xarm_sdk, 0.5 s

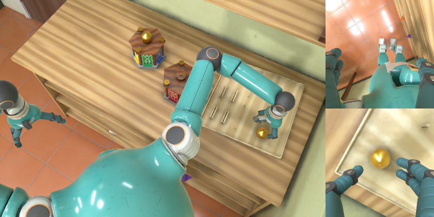R 31 -632 74, 0 0 -100, 97 -26 0, 58, tips 0 -38 145, 12 37 147, -12 37 146. L 300 146 377, 0 0 -100, 0 -100 0, 126, tips 0 75 145, 12 -74 147, -12 -74 147. Base. Camera -225 -51 1257, 41 -19 -89, -47 -88 -3
right.set_servo_cartesian([30.8, -631.7, 74.1, 179.9, -0.2, 75.2])
right.set_gripper_position(390)
right.move_thumb(0.0, -38.1, 145.3)
right.move_index(11.5, 37.0, 146.6)
right.move_middle(-11.5, 36.7, 146.2)
left.set_servo_cartesian([299.9, 146.0, 376.8, -180.0, -0.1, 0.0])
left.set_gripper_position(850)
left.move_thumb(0.0, 75.1, 145.4)
left.move_index(11.5, -74.1, 146.5)
left.move_middle(-11.5, -74.1, 146.5)
base.move(0.0, 0.0, 0.0)

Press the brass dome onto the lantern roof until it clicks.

right.set_servo_cartesian([30.9, -631.7, 63.3, 180.2, 0.1, 75.2])
right.set_gripper_position(389)
right.move_thumb(0.0, -37.7, 145.3)
right.move_index(11.5, 37.3, 146.6)
right.move_middle(-11.5, 36.9, 146.2)
left.set_servo_cartesian([299.9, 146.1, 376.5, -179.9, -0.1, 0.0])
